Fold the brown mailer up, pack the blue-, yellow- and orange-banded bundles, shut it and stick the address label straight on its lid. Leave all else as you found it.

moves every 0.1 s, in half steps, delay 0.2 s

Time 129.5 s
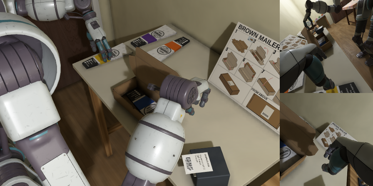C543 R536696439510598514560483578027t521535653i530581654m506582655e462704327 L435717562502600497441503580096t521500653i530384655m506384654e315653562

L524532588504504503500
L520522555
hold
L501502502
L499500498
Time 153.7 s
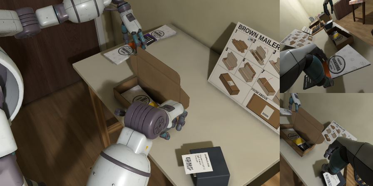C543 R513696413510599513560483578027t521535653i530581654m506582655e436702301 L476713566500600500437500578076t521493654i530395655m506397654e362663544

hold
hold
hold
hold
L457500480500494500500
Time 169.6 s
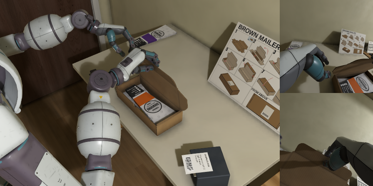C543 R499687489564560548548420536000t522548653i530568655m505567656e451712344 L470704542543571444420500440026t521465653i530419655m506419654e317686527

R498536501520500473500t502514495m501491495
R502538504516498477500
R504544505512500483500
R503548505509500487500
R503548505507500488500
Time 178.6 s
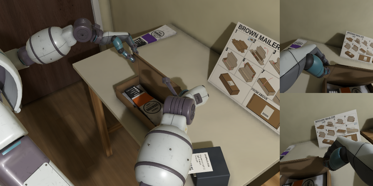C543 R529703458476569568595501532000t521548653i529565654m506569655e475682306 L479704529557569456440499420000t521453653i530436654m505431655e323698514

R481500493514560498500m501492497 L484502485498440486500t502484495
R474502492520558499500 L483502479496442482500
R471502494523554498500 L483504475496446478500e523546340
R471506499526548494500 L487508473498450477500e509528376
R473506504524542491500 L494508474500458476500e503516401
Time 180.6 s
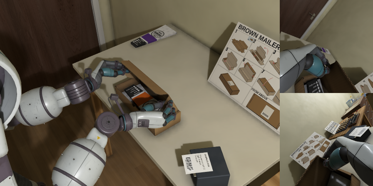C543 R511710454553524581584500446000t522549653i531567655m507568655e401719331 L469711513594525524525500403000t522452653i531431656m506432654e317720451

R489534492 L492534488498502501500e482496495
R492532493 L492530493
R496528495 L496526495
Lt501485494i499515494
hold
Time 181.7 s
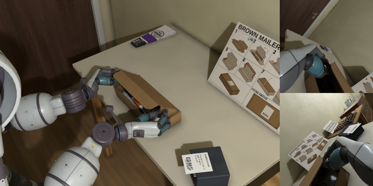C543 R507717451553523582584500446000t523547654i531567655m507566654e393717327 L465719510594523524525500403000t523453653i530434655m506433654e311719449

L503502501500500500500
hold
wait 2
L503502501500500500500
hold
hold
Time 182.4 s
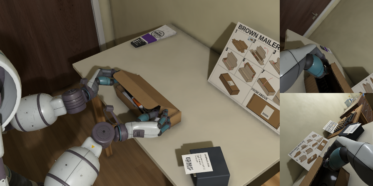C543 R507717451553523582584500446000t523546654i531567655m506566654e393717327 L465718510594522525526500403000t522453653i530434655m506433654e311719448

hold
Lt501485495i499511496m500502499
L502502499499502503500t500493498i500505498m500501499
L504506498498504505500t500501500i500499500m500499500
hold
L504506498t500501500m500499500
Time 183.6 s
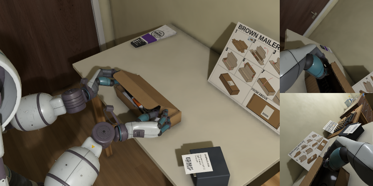C543 R507717451553523582584500446000t523546654i531567655m506566654e393717327 L465719510594524523524500403007t522457653i530429655m506429654e311719449

Lt500512500i500490501m500489501
Lt500511500i500491501m500489501
Lt500511500i500491501m500489501
Lt500511500i500490500m500489500
Lt500510500i500491500m500491500
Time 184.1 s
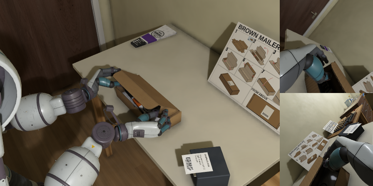C543 R507717451553523582584500446000t523546654i531567655m506566654e393717327 L465719510594524523524500403042t521473653i530411655m506411655e311719449

Lt500505500
hold
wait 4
L498502501
L494500496
L486500493
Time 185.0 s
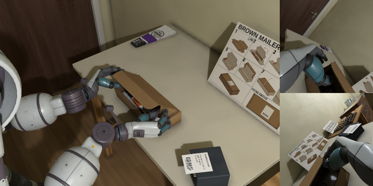C543 R507717451553523582584500446000t523546654i531567655m506566654e393717327 L465719510594524523524500403065t521485653i530399655m506399655e311719449

L475500485
L461500479e456488488
L457496479500502500500
Rt498518493i498486494 L460494486500504500500
L460492510502518504500e435476531
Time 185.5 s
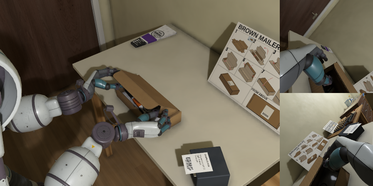C543 R507717451553523582584500446000t523546654i531567655m506566654e393717327 L460719507594524523524500403065t521485653i530399655m506399655e305717447

R503508501 L456484534502536508500e412460580
L457476549502548508500e402444624
L465474548500550509500e412430649
L477474540501548511500e430418664
L495470527501548515500e456408681
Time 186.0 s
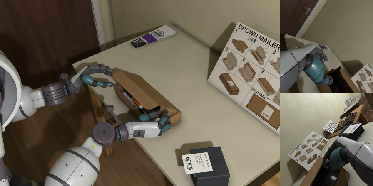C543 R507717451553523582584500446000t522546653i529566655m506566654e394717327 L449716510596528504503501400065t521485653i530399655m506399655e287709460

L509474518498546519500e480398689
L523472516497542521500e509396684
L533474518498536523500e532400669
L540476514499532525500e549406649
L543478515499530525500e560414629
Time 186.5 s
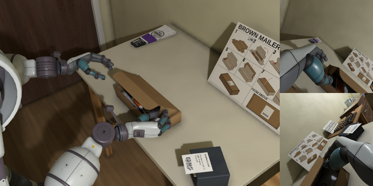C543 R507717451553523582584500446000t522546653i529566655m506566654e393717327 L448710515586540467465498406065t521485653i530399655m506399655e278687502

L545478516500528527500e565426608
L545482516500528527500e571442588
Ri500487495m500499500 L549480514500528527500e578458569
L556482515499530531500e592482553
L566480513499534534500e616508538
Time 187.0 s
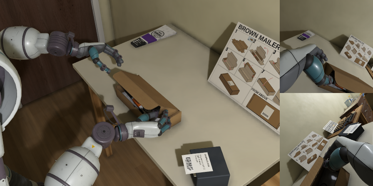C543 R507718451553523582584500446000t522546653i529566655m506566654e393717327 L457705518565555448445487417065t521485653i530399655m506399655e293669532

L571488504498536538500e634518529
L573492494498536538500e646510528
L575498484500536542500
L577506472502536546500
L584510462505536548500
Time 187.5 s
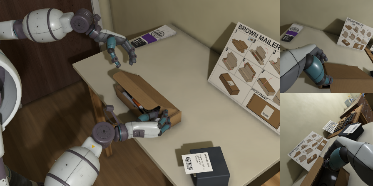C543 R507718451553523582584500445000t522546653i529566655m506566654e393717327 L471702519530568433431467435065t521485653i530399655m506399655e322669541

L586516452508536549500
L588520447510536548500
L588526442510536548500
L589532440512536548500
L585538437514534547500
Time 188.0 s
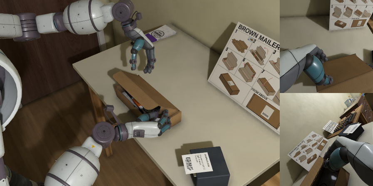C543 R507718451553523581584500445000t522546653i529566655m506566654e393717327 L489705509480571433434439456065t521485653i530399655m506399655e369665541

L573540443512528539500e662442422
L544540463509518523500e600452450
L517536485506508508500e541478478
L496540495505502497500
L488538493505498493500
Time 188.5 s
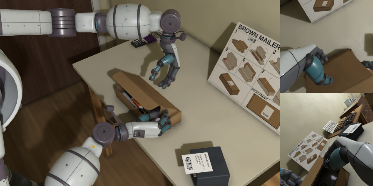C543 R508718451553523582584500446000t522546653i529566655m506566654e393717328 L506713496440560448449421467065t521485653i530399655m506399655e411653524

L481534487507498488500
L480528485507500488500
L485516492505500493500
L495506498
hold
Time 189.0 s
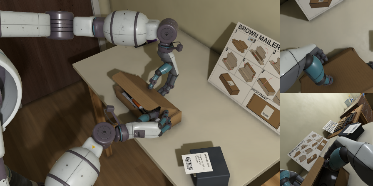C543 R508718451553523582584500446000t522547653i529566655m506567654e394717327 L503722494443566452445425463065t521485653i530399655m506399655e406657526

hold
R500500500500500500500
Lt501498500
hold
Lt501497500
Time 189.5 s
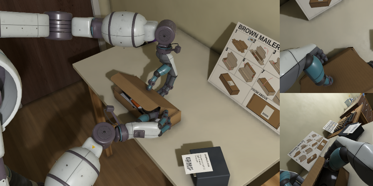C543 R508718451553523582584500446000t521547653i529566655m506567654e393717327 L502723494443567452444426462067t521487653i530399655m506399655e405658526

Rt499517494i500488495
R501502502t499508498i500494498m500499500 Lt501496500
R501504502498498501500t500499500i499500500m500501500
Ri500501500
Ri500501500m500501500 Lt501496500
R501504502498498501500t500500499i500501500m500501500
Rt500499500i500501500m500502500 Lt501495500
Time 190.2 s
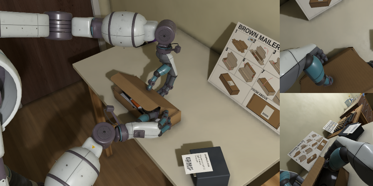C543 R508718451553524582584500446002t522545653i529567655m506567654e394717327 L502723494443567452444426462067t521486653i530399655m506399655e405658526

Rt500495500i500506500m500507500
Rt500492500i500511499m500508500
Rt500494500
Rt500498500i500504500
Rt500501500
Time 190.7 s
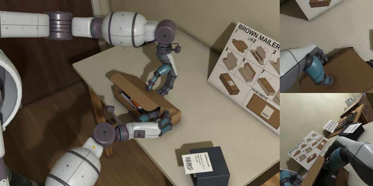C543 R508718451552524582585500447013t521541653i529573655m506573654e394717327 L502723494443567452444426462066t521485653i530399655m506399655e405658526

R500500500
Lt501496499
R499500498
R493500495
R488498488
R477498480
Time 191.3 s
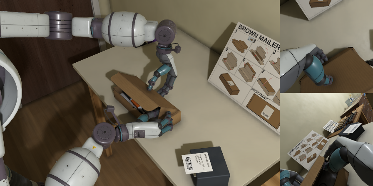C543 R507718451552524582585500447018t521539653i529577655m506576654e394717326 L502723494443567452444426462064t522484653i530399655m506399655e405658526

R466498470e469486468
R457496465498498501500e469482455
R458488463496496500500e480478445 Lt500498501
R462476463484486499500e517470419 Lt500499501
R467462463470474497500e561456391
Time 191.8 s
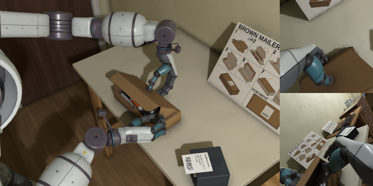C543 R500717445551525582585499447018t521539653i529577655m506576654e388714320 L502723494443567452444426462064t522483652i530399655m506399655e405658526

R473454466457464494500e582450390
R482452476453462489500 Lt499500500
R484460494450464484500
R487466515451468477500
R485472534453470471500e624474485 Lt501500500
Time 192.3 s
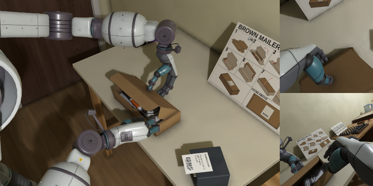C543 R492709436534549581594481472018t521539653i529577655m506576654e402704297 L502723493443567452444426462065t521484653i530399655m506399655e406658526

R481476544454470469500e617482508
R475478554453472467500e605494530
R471480560453474467500
R466484567455478466500
R460488574458480467500m499501500e550532587
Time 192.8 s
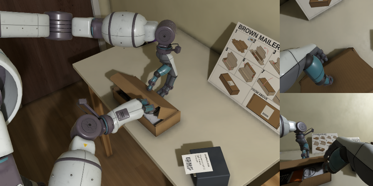C543 R487703445532571563588453509017t521539653i529577655m506576654e431699294 L502723494443567452444426462065t522485653i530399655m506399655e405658526

R455494577462486467500e531540596
R454500575468492466500e508542596 Lt500499500
R453510573478496468500e483542590
R454514571488498470500e471538578 L499500498501500497500
R465514552494500478500
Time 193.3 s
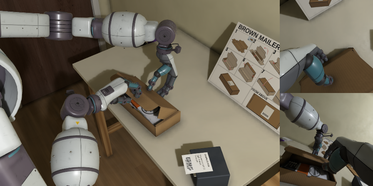C543 R477702463549577542568437537018t521539653i529577655m505577654e441707316 L503723494443567452444426462066t522485653i530399655m506399655e405658526

R481508525
hold
Lt499499500
hold
R499502498500498500500 L497502499
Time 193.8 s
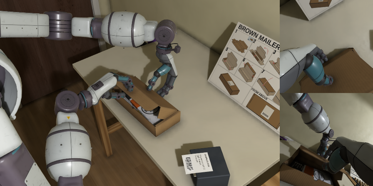C543 R471704472558572539560430540018t521539653i529577655m505577654e436713328 L503723494444567452444426462066t522485653i530399655m506399655e405658526

R495514494500494500500 L490502498503494496500
R489526487500490500500 L486502498504490494500
R489532485500490500500 L483502497504490494500
R491532491500492500500 L488500497505492496500
R498534496503496496500m501498500e504492480 L492502497
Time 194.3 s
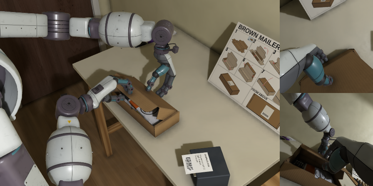C543 R470707470556572541558430543018t521539653i529577655m505578654e437712324 L501723493448569451444428459065t521485653i530399655m506399655e402659528

R504534503505498493500
R510534506510500489500
R511534510515500484500
R512534512516500481500 L501500502499500498500t500501500
R514532511516500481500m500501501
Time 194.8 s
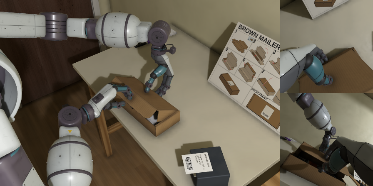C543 R471714470559566546552425541017t521539653i529577655m506576654e437710319 L500723493450571451444430456065t521484653i530399655m506399655e400660529

R518528514512500483500i501499500 L497502499501500497500m500501499
R518526514509500487500i501500500 L496502497503500496500m499502499
R515524513507500492500m500502501 L496504497505500496500
R513524509i500502501m499502501 L493504495505498493500m499505500
R511524508i500503501 L492506493507498492500
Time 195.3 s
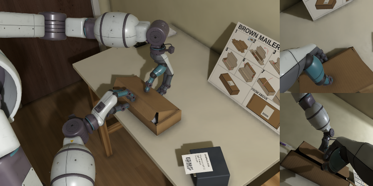C543 R473720472567551553540414532016t521539653i530574654m506575654e435710319 L500723493452574452441433455068t521485653i530398655m506395654e398660530

R510524506499502498500i500504501 L490506494508500489500m500506500
R506526504m500503501 L490508494510500489500i500502500
R505526502i500505501 L489508492511500486500m500508500
R501516497i500505502 L489508492509498487500i500503500m500508499
R496506491i500505502m500503501e501496493 L490508494506500490500
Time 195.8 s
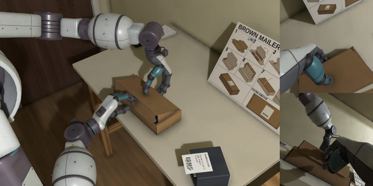C543 R473725472568549554539413530016t521539653i530574654m506576654e435711320 L499724492461582459435443449068t521485653i530398655m506396655e393661532

R487496482i500505502e499494485 L492508493507500492500t501499500i500502500m500504499
R482486477i500506502 L492508493507500492500t500494500i500503500m500502500
R486482476 L492512493508498489500t500493500
R497476475i500499499m500499500 L493512495508500489500i500503500
R510472466i500497498m500498499 L493518495510500489500
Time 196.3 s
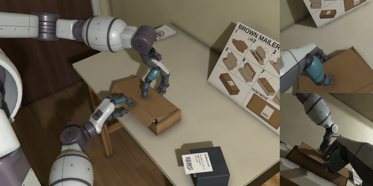C543 R470725469568550554539413531021t522539653i530580656m506579655e434710317 L499725492469588465430454446067t521486653i530399655m506398654e388662534

R522468458i500497499 L493522495510500489500t501495500i500502500m500501500e478508506
R533460449 L492526493509500487500t501497500i500501500e478510504
R536458450500500500500 L493524495507500488500
R524472466 Lt501497500
Lt501498500
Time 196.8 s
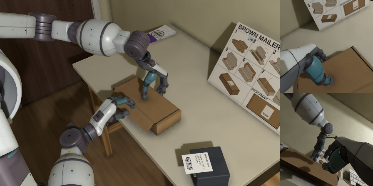C543 R474716458568550553539413531018t522539653i530577655m506577654e437705307 L498727491478594472426466442066t520485653i530400655m506398655e384663536

Lt501498500i499500500
hold
hold
hold
hold
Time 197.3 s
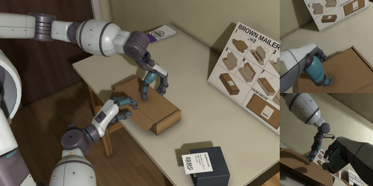C543 R476714455568550553539413531018t522539653i530577655m506577654e439701303 L498727491478593472426465443066t520486653i529399655m506399655e384663536

R503496501 Li501500500
hold
R503498501
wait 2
R494490516495500507500
R489482532491500513500e495518531
